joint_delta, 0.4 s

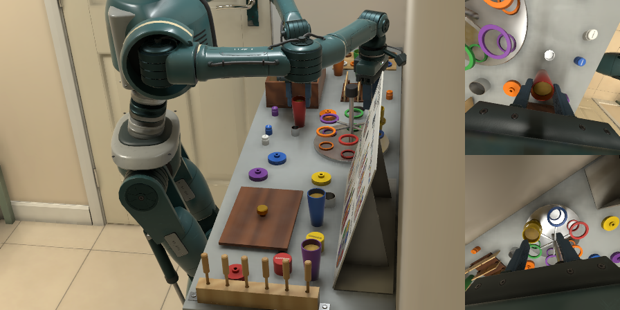R joints 89 8 -93 61 -90 86 -97, 555 -21 134, 1 0 -100, -50 -87 0, 54. L joints 86 36 -102 116 -99 79 -22, 375 106 76, 0 0 -100, -97 24 0, 39. Torso joints 454. Base. Camera 251 -1705 1009, -4 86 -52, 100 -1 -8

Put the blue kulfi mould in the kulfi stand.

R508732500805496502630500 L567510560522592565498491 B500500500
